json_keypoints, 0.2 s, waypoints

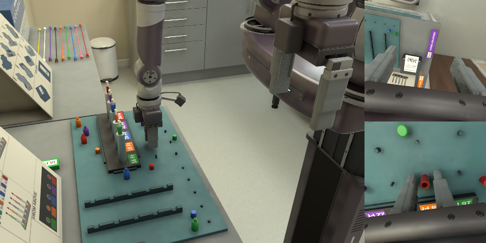R 380 -207 32, -1 0 -100, 0 100 0, 30. L 269 275 406, 0 1 -100, 0 100 1, 94. Base. Camera 556 636 644, -26 -80 -54, -95 30 1
{"right": {"points": [380.6, -206.5, 152.2, 379.8, -231.5, 32.2, 379.8, -181.5, 32.2]}, "left": {"points": [269.0, 274.4, 526.2, 269.0, 332.2, 406.6, 268.9, 218.2, 405.9]}, "base": [0.0, 0.0, 0.000]}

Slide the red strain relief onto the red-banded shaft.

{"right": {"points": [380.7, -206.6, 152.2, 379.9, -218.7, 32.3, 379.9, -194.5, 32.2]}, "left": {"points": [269.3, 274.3, 526.2, 269.3, 332.1, 406.6, 269.3, 218.1, 405.8]}, "base": [-0.1, 0.0, 0.000]}
